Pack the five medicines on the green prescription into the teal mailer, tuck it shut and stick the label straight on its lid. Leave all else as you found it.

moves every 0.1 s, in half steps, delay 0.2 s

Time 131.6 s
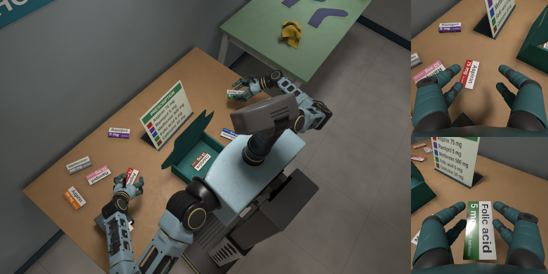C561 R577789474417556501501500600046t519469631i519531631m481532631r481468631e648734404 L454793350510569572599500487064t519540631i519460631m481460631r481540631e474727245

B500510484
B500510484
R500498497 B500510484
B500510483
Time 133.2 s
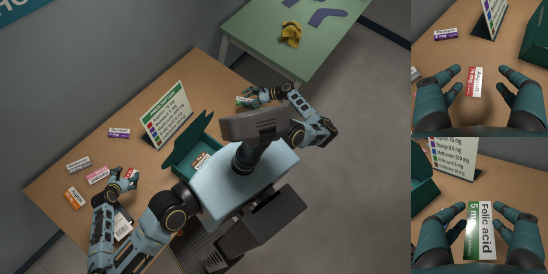C561 R588789463418556512515500599046t519469631i519531631m481532631r481468631e649734385 L450793357519569570596500474064t519540631i519460631m481460631r481540631e456727250

B500509486
B500510485
B500509485
B500509485
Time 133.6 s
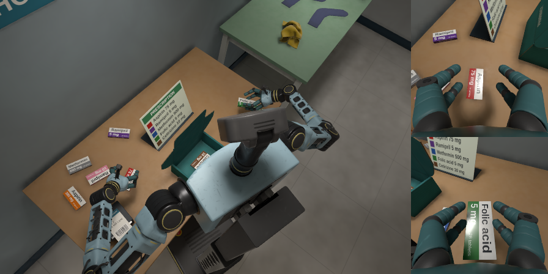C561 R591789459419556516519500598046t519469631i519531631m481532631r481468631e649734379 L448793360522569569595500469064t519540631i519460631m481460631r481540631e450727252

B500508487
B500506489
B500504493
B500503496
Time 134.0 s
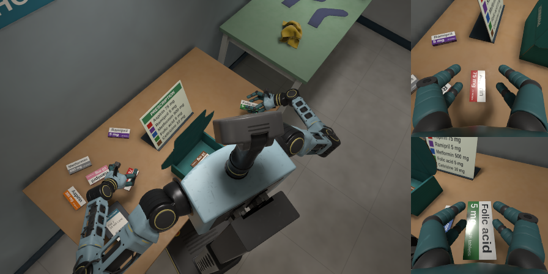C561 R594789456419556519523500597046t519469631i519531631m481532631r481468631e648734373 L447793362525569568594500466064t519540631i519460631m481460631r481540631e445727254

hold
Rr500510497
hold
hold
